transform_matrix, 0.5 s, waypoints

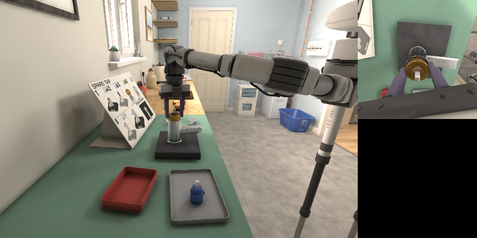R 839 5 146, 1 0 -100, -93 -36 -1, 48. Camera 766 718 383, 7 -94 -34, -100 -8 1
matrix: 0.361 -0.933 0.006 0.839 -0.933 -0.361 0.000 0.005 0.002 -0.006 -1.000 0.146; gripper: 0.048

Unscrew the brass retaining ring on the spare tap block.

matrix: 1.000 -0.005 0.006 0.838 -0.005 -1.000 -0.003 0.006 0.006 0.003 -1.000 0.146; gripper: 0.038
